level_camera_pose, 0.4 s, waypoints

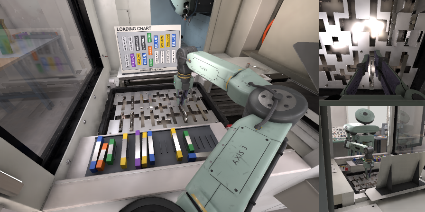R 116 438 545, 0 100 0, 99 0 16, 13. Base. Head -8 41. Camera 542, 0 66 75, 100 0 0
R529610386500600500599500516013 B500500500 E500500

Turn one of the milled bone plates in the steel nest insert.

R529610386500600500599500514000
